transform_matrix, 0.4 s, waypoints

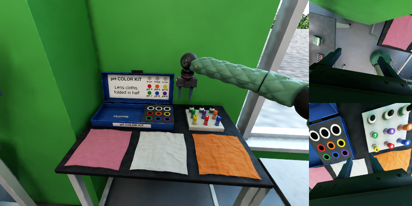R 921 -110 999, 0 0 -100, 0 -100 0, 50. L 581 679 1160, 0 0 -100, 0 -100 0, 110. Base. Camera 152 12 1393, 86 6 -50, 8 -100 0
right matrix: 1.000 0.001 -0.003 0.921 0.001 -1.000 -0.001 -0.110 -0.003 0.001 -1.000 0.999; gripper: 0.050
left matrix: 1.000 0.001 -0.001 0.581 0.001 -1.000 0.000 0.679 -0.001 0.000 -1.000 1.160; gripper: 0.110
base: 0.000 0.000 0.000

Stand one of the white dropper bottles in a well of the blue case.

right matrix: 1.000 0.001 0.001 1.017 0.001 -1.000 -0.002 -0.178 0.001 0.002 -1.000 0.946
left matrix: 1.000 0.001 -0.002 0.581 0.001 -1.000 -0.001 0.679 -0.002 0.001 -1.000 1.160
